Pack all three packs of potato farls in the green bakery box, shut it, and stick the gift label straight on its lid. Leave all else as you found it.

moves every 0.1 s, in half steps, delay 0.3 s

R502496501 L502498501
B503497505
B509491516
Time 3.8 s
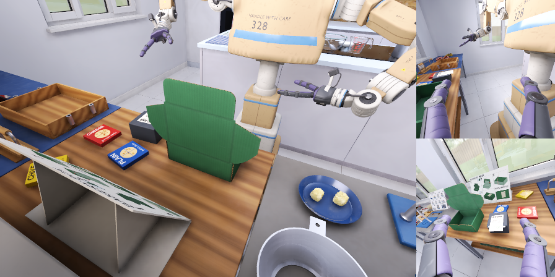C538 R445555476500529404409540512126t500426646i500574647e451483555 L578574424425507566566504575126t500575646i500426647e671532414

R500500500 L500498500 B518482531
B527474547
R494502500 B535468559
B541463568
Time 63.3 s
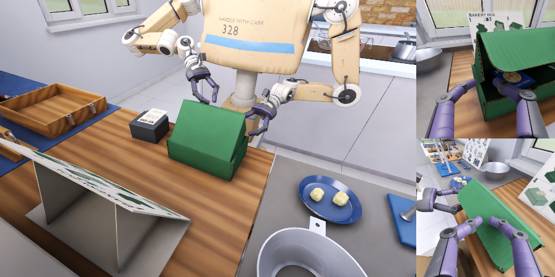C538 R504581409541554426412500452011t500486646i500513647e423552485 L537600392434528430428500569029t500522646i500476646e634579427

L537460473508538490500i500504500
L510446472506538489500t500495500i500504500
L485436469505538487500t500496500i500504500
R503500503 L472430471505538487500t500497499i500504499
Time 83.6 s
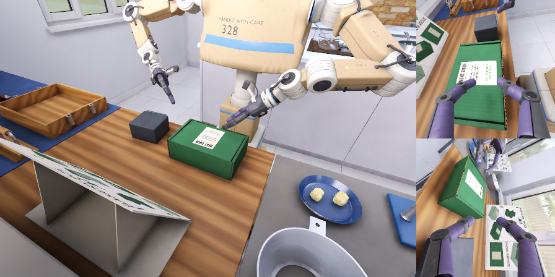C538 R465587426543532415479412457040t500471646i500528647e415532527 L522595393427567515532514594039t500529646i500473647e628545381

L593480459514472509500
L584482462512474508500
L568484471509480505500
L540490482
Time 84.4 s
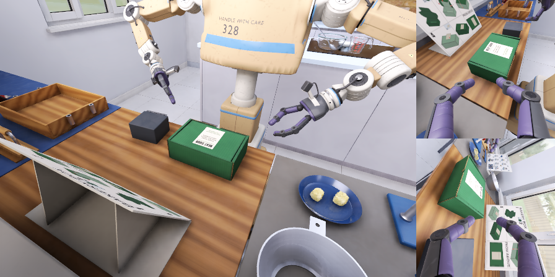C538 R465587426543532415479412457040t500471646i500528647e415532527 L555587377419558498498500600040t500528646i500472647e662530398

hold
hold
hold
hold
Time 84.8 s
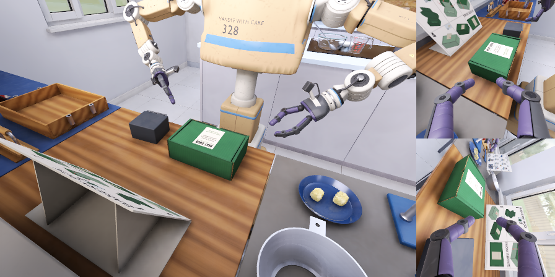C538 R465587426543532415479412457040t500471646i500528647e415532527 L555587376419558498497500600040t500528646i500472647e662530398

L499498502
hold
hold
hold
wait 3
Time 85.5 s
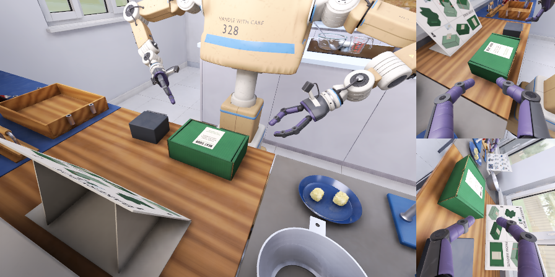C538 R465587426543532415479412457040t500471646i500528647e415532527 L555587376419558498497500600040t500528646i500472647e662530398

hold
hold
hold
hold
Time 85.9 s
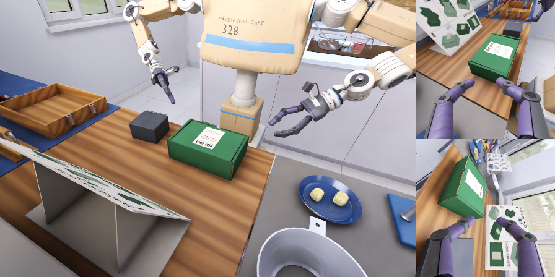C538 R465587426543532415479412457040t500471646i500528647e415532527 L555587376419558498497500600040t500528646i500472647e662530398

done
